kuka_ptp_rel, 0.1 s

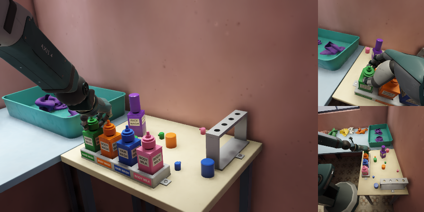R joints -30 8 124 1 47, 507 303 912, 5 54 -84, 100 -10 0, 30, tips 15 24 124, 25 69 126, 7 70 124. Torso joints 469. Base. Camera 7 -395 1269, 71 61 -35, 63 -78 -7

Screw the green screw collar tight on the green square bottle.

PTP_REL {A1 0.03, A2 0.09, A3 -0.77, A4 1.45, A5 -0.85}
GRIP(16.0)
SET_thumb({thumb_x -1.7, thumb_y -7.0, thumb_z 2.0})
SET_index({index_x 0.9, index_y 4.0, index_z 2.0})
SET_middle({middle_x 0.8, middle_y 2.0, middle_z 1.0})
